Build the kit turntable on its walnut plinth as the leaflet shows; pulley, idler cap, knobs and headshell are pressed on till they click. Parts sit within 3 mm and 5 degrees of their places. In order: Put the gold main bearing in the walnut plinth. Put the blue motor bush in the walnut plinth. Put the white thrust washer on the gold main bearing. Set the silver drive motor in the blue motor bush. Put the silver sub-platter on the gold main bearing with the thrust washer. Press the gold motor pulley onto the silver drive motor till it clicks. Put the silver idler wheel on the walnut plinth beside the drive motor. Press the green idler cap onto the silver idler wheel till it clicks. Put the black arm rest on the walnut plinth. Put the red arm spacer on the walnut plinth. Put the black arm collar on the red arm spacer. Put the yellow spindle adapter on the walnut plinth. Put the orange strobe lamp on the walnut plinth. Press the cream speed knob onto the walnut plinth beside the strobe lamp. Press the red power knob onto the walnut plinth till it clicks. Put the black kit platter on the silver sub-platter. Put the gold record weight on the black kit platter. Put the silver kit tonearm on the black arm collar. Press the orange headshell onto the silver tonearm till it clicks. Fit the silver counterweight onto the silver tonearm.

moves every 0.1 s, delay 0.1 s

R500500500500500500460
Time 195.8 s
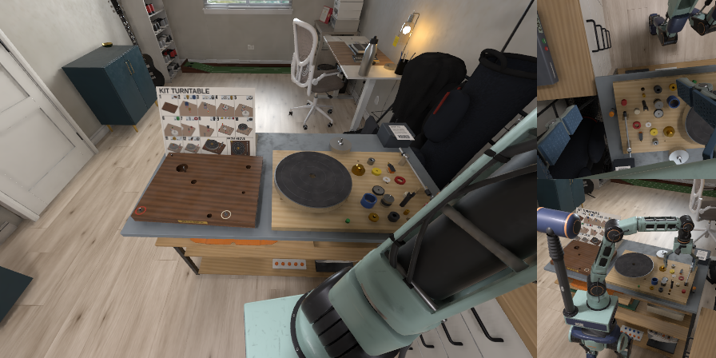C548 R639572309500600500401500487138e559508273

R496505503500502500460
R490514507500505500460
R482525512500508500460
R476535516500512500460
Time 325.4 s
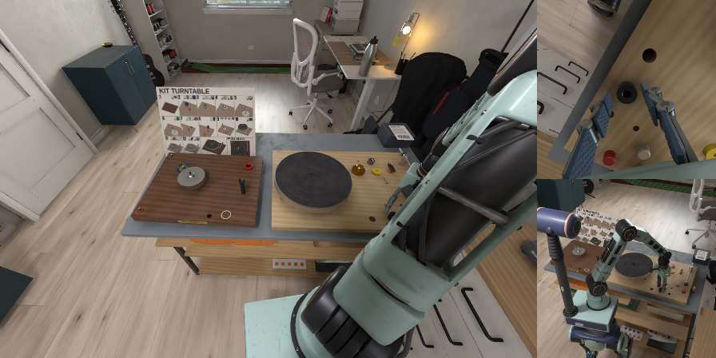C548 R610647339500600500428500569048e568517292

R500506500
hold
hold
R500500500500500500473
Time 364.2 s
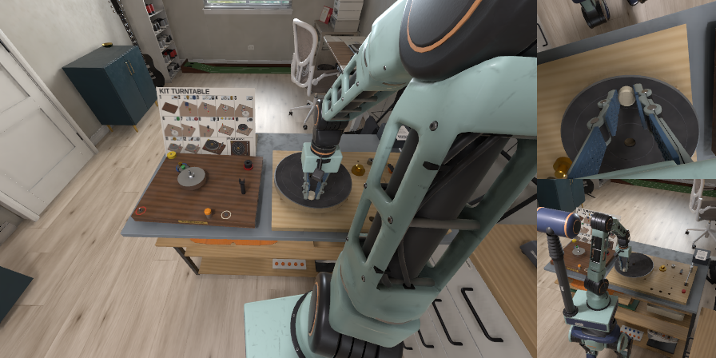C548 R536633350501600500400501499025e538507283

R440497492500487501500
R440497492500487501500
R441497492500486501500e493502505
R439497492500486501500
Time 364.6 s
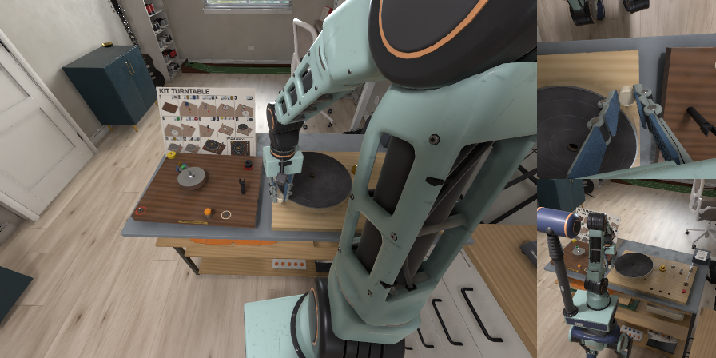C548 R506632345501600501403501476025e532506282

R440498492499486501500
R439499492499486501500
R441501492500487501500
R449507493500489501500
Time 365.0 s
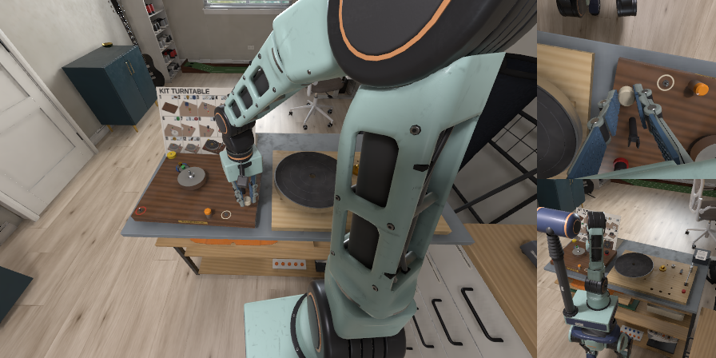C548 R483631342501600500409501459025e528508287

R458513494500490501500
R474517496500494501500
R488517498500497501500
R497510500
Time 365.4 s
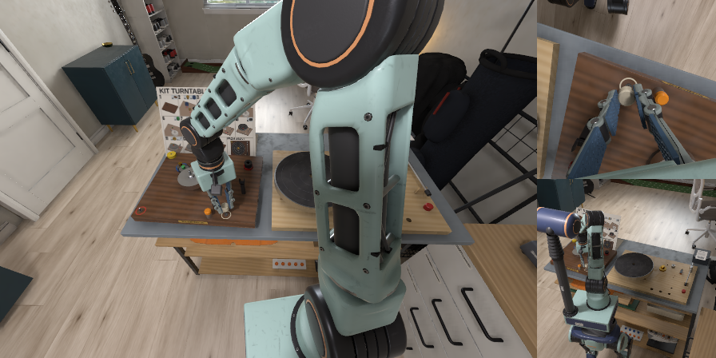C548 R468637340501600500415501448025e521512296

R500503500
hold
hold
hold
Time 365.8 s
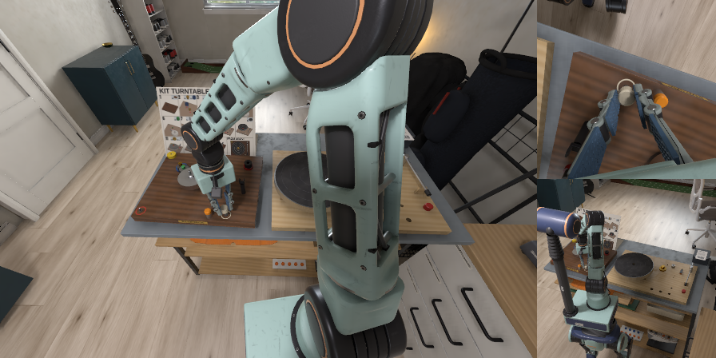C548 R467639340500600500415500448025e520513297

R501502500
R501505500
R500506500
R500506499
R500506499501500500500
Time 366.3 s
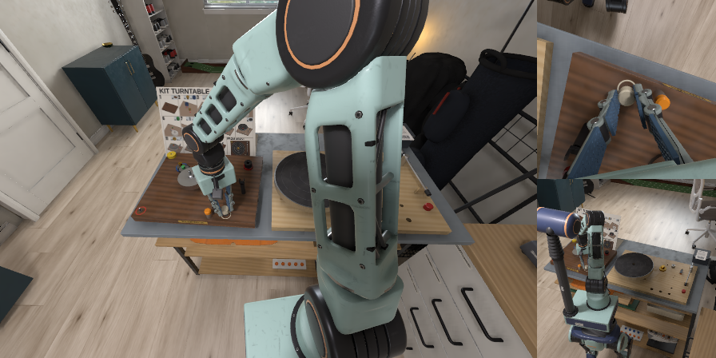C548 R467640340500600500415500448025e520514298

R500506500
R500505501
R500505501
R500506500
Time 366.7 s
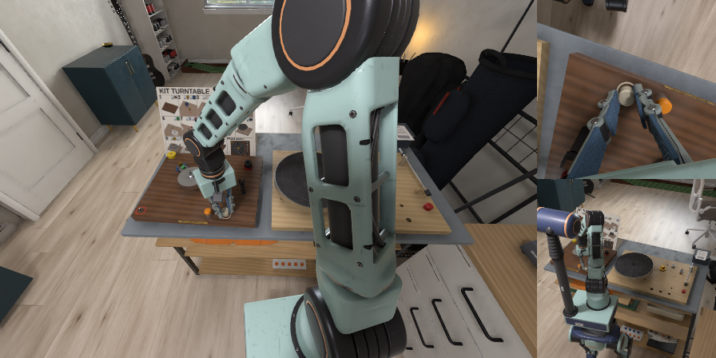C548 R467643339500600500415500448025e519514299

R500506500
R500505500
R500505501
hold
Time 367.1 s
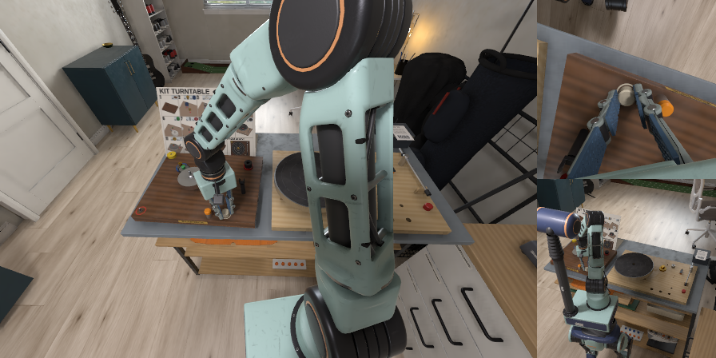C548 R467644340500600501415500448025e518515300

hold
R500503500
R501501500500500500514
R501501500500500500509
hold
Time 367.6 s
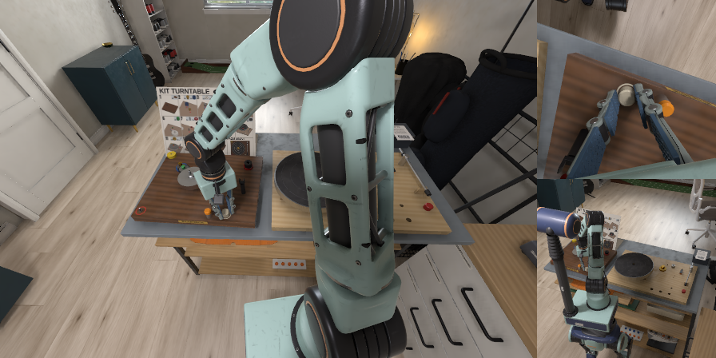C548 R468644339500600501415500447031e519515300

hold
R500498499
R500490499
R500481500
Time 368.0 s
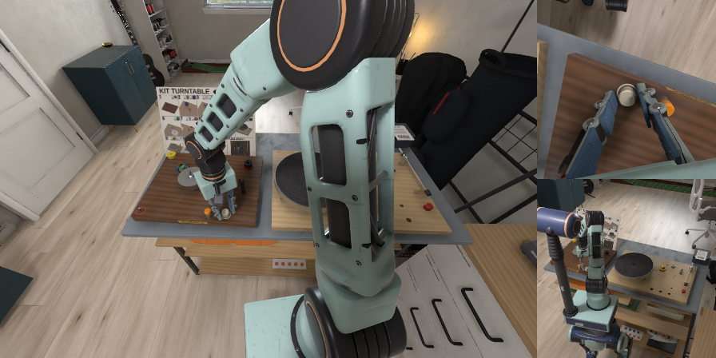C548 R468644339500600501415500447034e519515300

R501478501
R505480501500501500508
R517485501500503500500
R530491502499506500500
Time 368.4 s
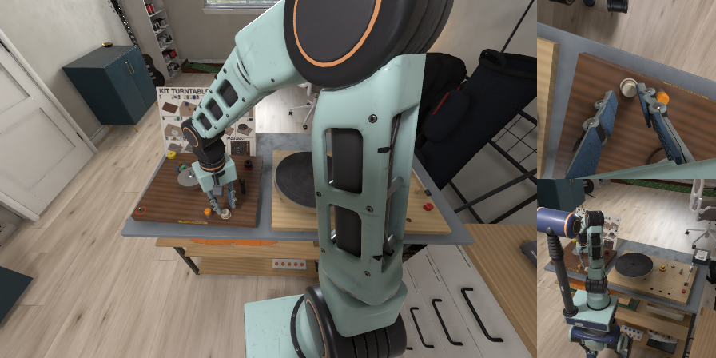C548 R469635339500600501414500448036e521512294

R545495503499508500500
R554498504500510500500
R559499503500511500500
R560500503500512499500
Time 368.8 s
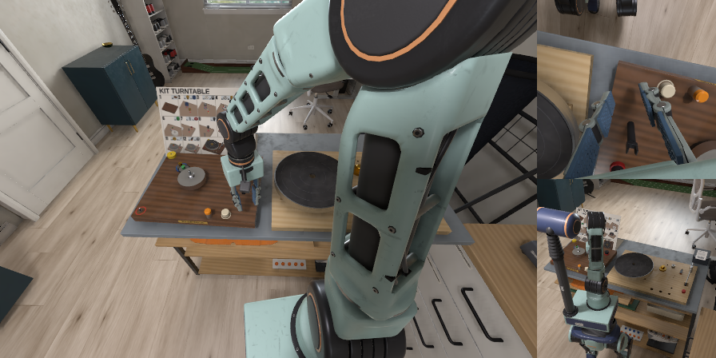C548 R490633341499600501408500460042e528508286

R560500504500512499500
R560500504500511499500
R562500504500512499500
R561500503499512499500
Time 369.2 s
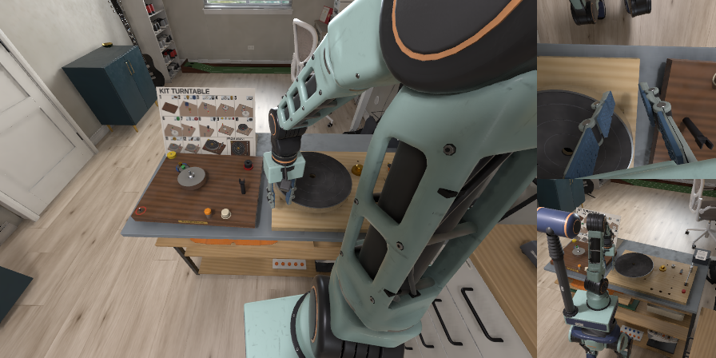C548 R516633343499600501403500477042e533506279

R560499504500511499500
R561500504500511499500
R561500504500512499500
R560500504500512499500
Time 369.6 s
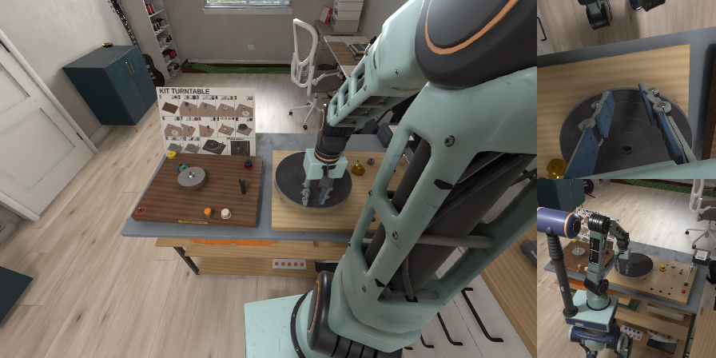C548 R543633344499600501400499494042e537505278

R560500504500511499500
R560500504500511498500
R561500505500512498500
R561500505500512499500e524508514
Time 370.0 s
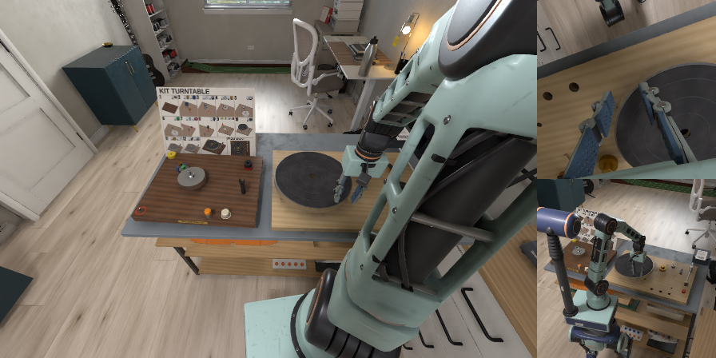C548 R569633346500600501401500512042e544507282

R561500504500511499500
R561500504500511499500
R560501504500512499500
R561501504500512499500
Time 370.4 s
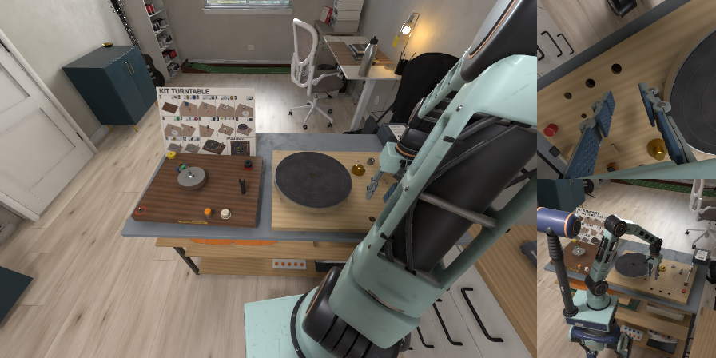C548 R596633348500600500404499529042e555511288

R560500504500511499500
R560500504500511499500
R561501504500512499500
R559502504501511499500
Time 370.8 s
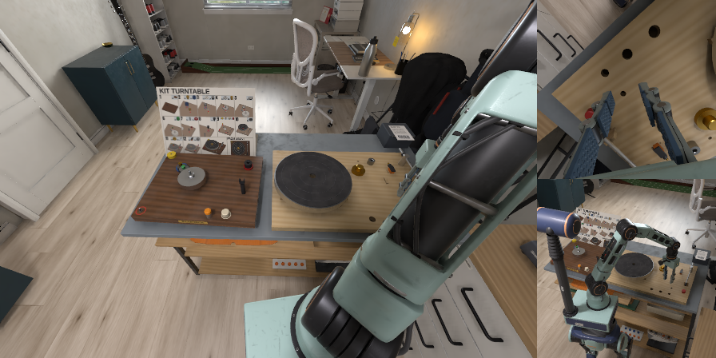C548 R623633350500600500411500545042e567518295

R554504504501510499500
R546508503500509499500
R532512502500506499500
R516513502501503499500
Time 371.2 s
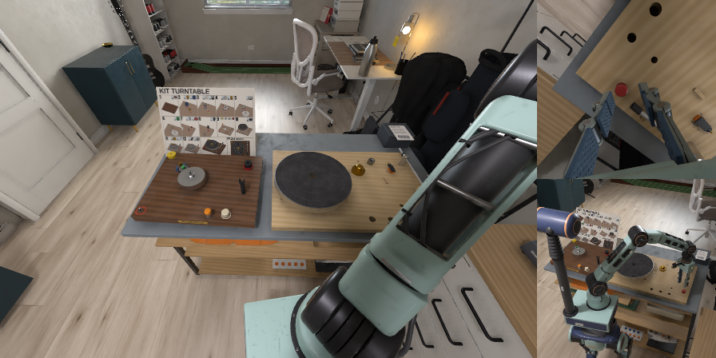C548 R644635351499600499418500557042e580529301

R506508501
hold
R500500500500500499500
hold
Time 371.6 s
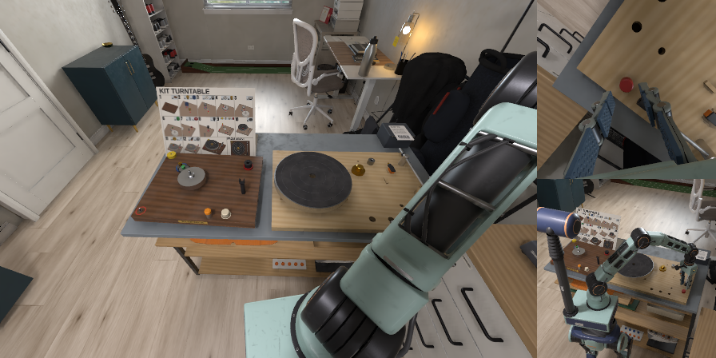C548 R647638351500600500419500559042e583533303

R499502501
R500509500
R500518500
R500523500
